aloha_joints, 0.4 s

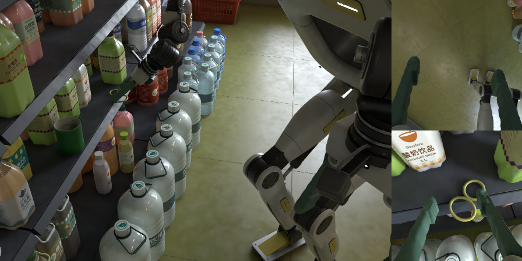R joints 37 81 -67 115 26 -61 -73, 400 -640 35, 49 -52 -70, -73 -68 0, 69. L joints 1 134 43 111 -74 30 144, 540 401 412, 0 0 -100, 0 -100 0, 124. Torso joints 268. Camera 889 568 835, -45 -65 -61, -83 56 1
[0.013, 2.342, 0.744, 1.931, -1.285, 0.530, 2.516, 1.00, 0.642, 1.422, -1.172, 1.998, 0.459, -1.065, -1.269, 0.55, 0.268]

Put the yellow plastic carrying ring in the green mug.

[0.013, 2.341, 0.744, 1.931, -1.285, 0.530, 2.516, 1.00, 0.639, 1.361, -1.167, 1.963, 0.462, -1.133, -1.234, 0.55, 0.268]
